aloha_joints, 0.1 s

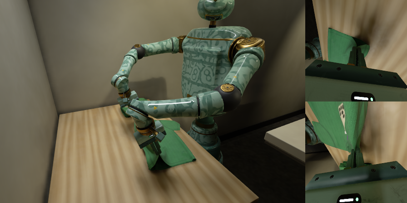R joints 89 17 -114 70 -96 90 -65, 464 -113 109, -33 2 -94, 94 -7 -33, 4. L joints 69 30 -75 63 122 -124 -19, 493 248 109, -34 2 -94, 94 -7 -34, 3. Torso joints 392. Base. Camera 741 714 560, -40 -82 -40, -90 43 0
[1.205, 0.517, -1.305, 1.108, 2.129, -2.160, -0.327, 0.03, 1.555, 0.295, -1.994, 1.214, -1.670, 1.571, -1.140, 0.04, 0.392, 0.000, 0.000, 0.000]

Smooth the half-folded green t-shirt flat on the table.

[1.194, 0.511, -1.295, 1.100, 2.091, -2.135, -0.347, 0.05, 1.549, 0.291, -1.995, 1.207, -1.679, 1.555, -1.132, 0.00, 0.392, 0.000, 0.000, 0.000]
